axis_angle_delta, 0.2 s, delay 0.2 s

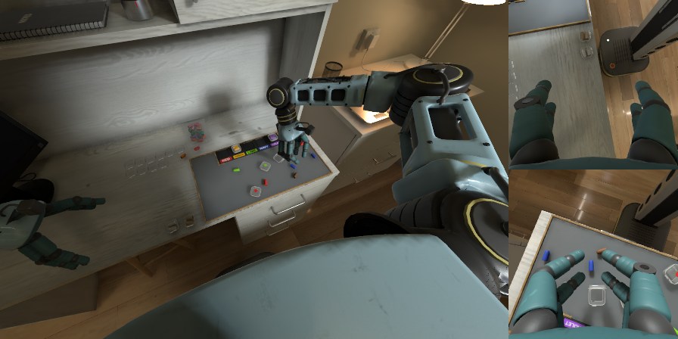R 402 -300 82, -45 -17 -88, -36 93 0, 23, tips 19 -19 131, 19 20 131, -19 20 131, -19 -20 131. L 345 294 164, -7 -42 -91, -99 17 -1, 112, tips 19 66 131, 19 -66 131, -19 -66 131, -19 66 131. Base. Head -22 57. Camera 118 -25 562, 50 -20 -84, -37 -93 0

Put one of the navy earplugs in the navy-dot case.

right position: -1.2 -1.0 -2.8; rotation: -0.19 0.98 0.07 1.4; gripper: 0.7; thumb: 0.0 0.2 0.0; index: 0.0 -0.2 0.0; middle: 0.0 -0.2 0.0; ring: 0.0 0.3 0.0
left position: 0.0 0.0 0.0
base: 0.0 0.0 0.0
